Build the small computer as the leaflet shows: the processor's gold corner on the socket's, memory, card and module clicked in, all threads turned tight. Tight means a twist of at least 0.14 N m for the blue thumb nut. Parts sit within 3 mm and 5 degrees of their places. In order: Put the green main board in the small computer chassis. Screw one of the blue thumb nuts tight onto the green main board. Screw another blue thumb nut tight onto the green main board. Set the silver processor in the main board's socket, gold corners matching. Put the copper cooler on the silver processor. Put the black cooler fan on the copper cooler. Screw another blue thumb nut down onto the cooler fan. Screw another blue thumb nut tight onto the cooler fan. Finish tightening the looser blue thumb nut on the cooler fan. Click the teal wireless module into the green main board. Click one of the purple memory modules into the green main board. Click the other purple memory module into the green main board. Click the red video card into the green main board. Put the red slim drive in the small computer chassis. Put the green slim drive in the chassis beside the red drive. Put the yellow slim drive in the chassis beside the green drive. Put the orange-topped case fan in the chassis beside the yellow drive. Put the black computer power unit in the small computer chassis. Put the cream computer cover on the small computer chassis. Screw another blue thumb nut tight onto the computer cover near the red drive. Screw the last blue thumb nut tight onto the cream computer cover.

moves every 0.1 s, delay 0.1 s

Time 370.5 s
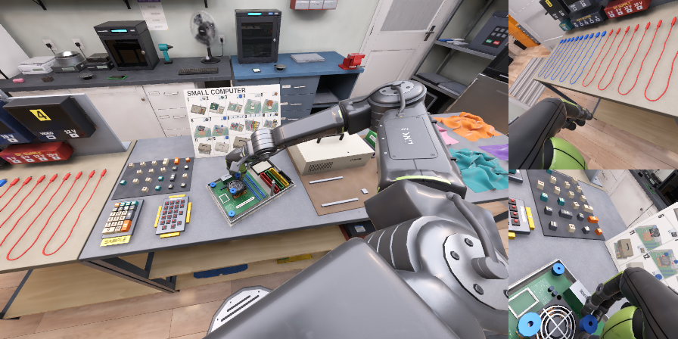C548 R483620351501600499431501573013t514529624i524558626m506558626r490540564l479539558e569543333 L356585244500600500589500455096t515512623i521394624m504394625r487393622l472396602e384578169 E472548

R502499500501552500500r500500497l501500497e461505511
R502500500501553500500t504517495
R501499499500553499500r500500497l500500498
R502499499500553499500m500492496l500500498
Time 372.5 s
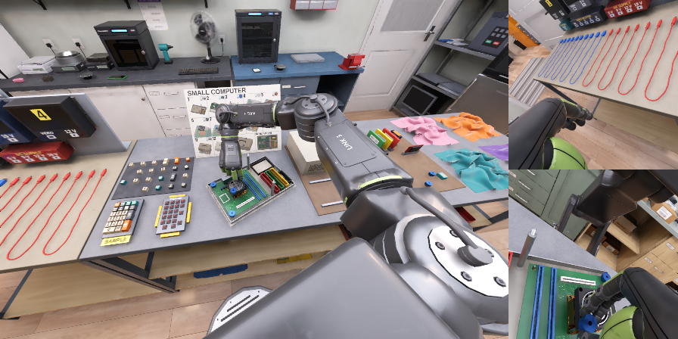C548 R483621350502600500489500401013t516529624i524557627m507556625r490543556l478542551e542550337 L356585244501600500589500455096t515512623i521394624m504394625r487393622l472396602e385578169 E472548

R501498502501554501500
R501498502501552501500
R502498501500546502500
R502499501500537502500
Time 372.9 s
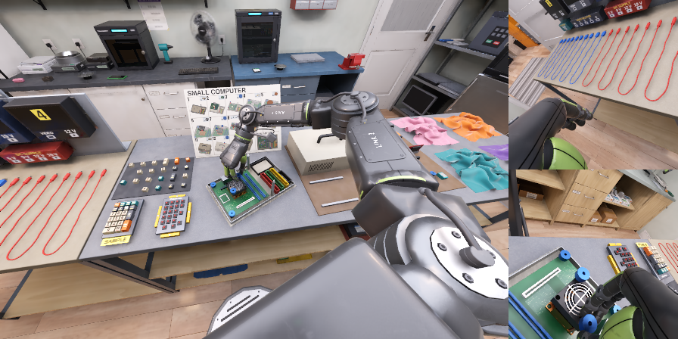C548 R483620351502600499422501438013t516529624i524558627m506556625r490543556l478542551e562547335 L356585244501600500589500455096t515512623i521394624m504394625r487393622l472396602e385579169 E472548

R502498500501520501500
R502498500501507501500
hold
hold
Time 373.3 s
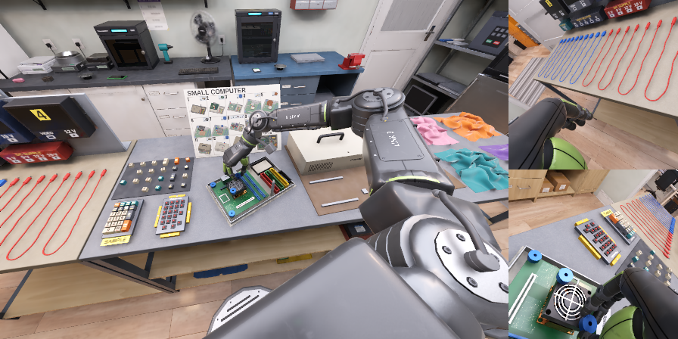C548 R483620351501600499408500460013t516529624i524557627m506556625r490543556l478542551e567546334 L356585244501600500589499455096t515512623i521394624m504394625r487393622l472396602e385579169 E472548

R502498500500499500500t503513497i498491497m499495498
R502499500500497500500t501504499i499497499m500498499
R502499499500486500500t500499500i500501500m500501500
R502499499501472500500t500497500i500503500m501503500
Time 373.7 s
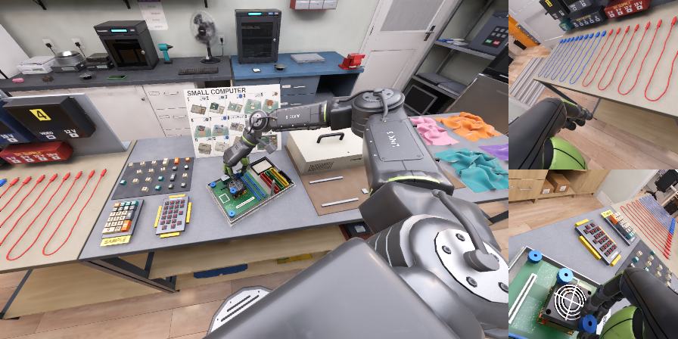C548 R483620351501600499410500456014t516529624i524559627m506557625r490543556l478542551e565547334 L356585243500600500589500455096t515512623i521394624m504394625r487393622l472396602e385579169 E472548

R502499499500460500500t500494500i500506500m500506500
R501499499500451500500t500493500i500512499m500511500r500497503l500499501
R501499498500448500500t500499500i499509498m500511499r500498506l501498505
R501499499500447500500t500502500i499504499m500505500r500499505l500499504e447503501
